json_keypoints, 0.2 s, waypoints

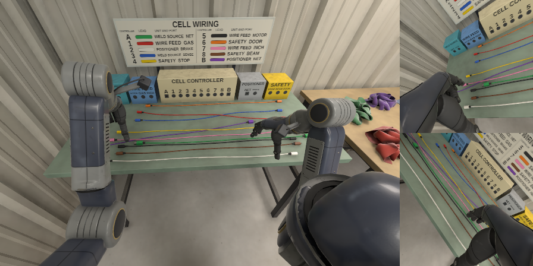R 362 -420 148, 0 0 -100, 100 0 0, 96, tips 15 -12 123, 21 106 124, 4 106 125, -13 107 122, -28 104 102. L 578 2 227, 0 0 -100, -100 0 0, 72, tips 15 12 123, 15 -105 124, 6 -43 76, -10 -39 70, -22 -38 62. Base. Head -26 43. Camera 108 -39 577, 65 -32 -69, -44 -90 0
{"right": {"points": [362.3, -419.8, 267.8, 304.0, -419.5, 147.9, 420.0, -419.5, 147.6], "thumb": [14.9, -12.0, 123.1], "index": [21.1, 105.6, 124.2], "middle": [3.9, 106.3, 125.3], "ring": [-12.6, 106.7, 121.6], "little": [-28.2, 104.3, 102.2]}, "left": {"points": [577.8, 1.8, 346.8, 531.7, 2.1, 226.9, 623.5, 2.1, 226.7], "thumb": [15.1, 12.3, 123.0], "index": [15.5, -105.5, 123.8], "middle": [5.9, -43.4, 75.6], "ring": [-10.3, -39.4, 70.0], "little": [-21.7, -38.3, 62.2]}, "base": [0.0, 0.0, 0.000], "head": [-0.460, 0.753]}

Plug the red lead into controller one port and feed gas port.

{"right": {"points": [362.3, -419.6, 267.8, 304.1, -419.6, 147.9, 420.1, -419.6, 147.7], "index": [19.1, 105.6, 124.3], "middle": [3.9, 87.3, 124.3], "ring": [-12.6, 95.7, 122.6], "little": [-28.2, 102.3, 103.2]}, "left": {"points": [577.7, 2.0, 346.8, 531.8, 2.0, 226.8, 623.4, 2.1, 226.7], "thumb": [15.0, 12.0, 123.1], "index": [15.7, -105.7, 124.2], "middle": [6.2, -43.8, 73.8], "ring": [-10.3, -39.4, 68.0], "little": [-21.4, -39.0, 60.0]}}
